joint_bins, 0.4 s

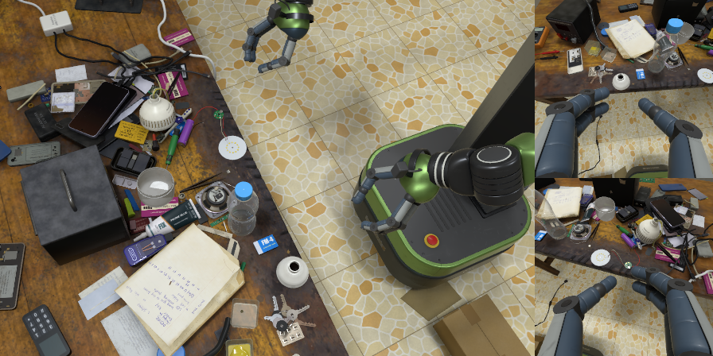R joints 16 11 65 57 -76 20, 634 -235 142, 71 18 -68, 32 -94 8, 20, tips 0 -19 144, 12 18 146, -12 18 146. L joints 6 -1 88 50 -65 45, 602 183 181, 71 -2 -71, -13 -99 -10, 40, tips 0 29 145, 12 -28 147, -12 -28 147. Torso joints 816. Camera 982 458 1060, -24 -41 -88, -91 40 7

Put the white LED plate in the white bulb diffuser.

126 121 124 156 157 119 51 128 128 128 128 128 128 128 128 128 116 118 126 153 180 120 81 128 128 128 128 128 128 128 128 128 128
